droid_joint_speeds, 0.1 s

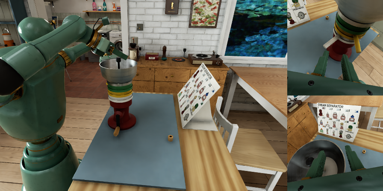R joints 133 38 -83 107 -118 75 25, 561 -55 412, 70 46 -55, 56 -83 1, 46. L joints 135 74 -108 135 -96 48 -1, 464 170 249, 49 -63 -61, -79 -61 -1, 30. Torso joints 238. Base. Camera 720 -783 593, -8 89 -45, 100 9 1

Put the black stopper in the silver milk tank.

[-0.22, 0.23, -0.04, -0.43, 0.29, -0.15, -0.74, 0.58, 0.00, -0.01, 0.00, -0.01, 0.00, 0.00, 0.00, 0.73, 0.000, 0.000, 0.000, 0.00]
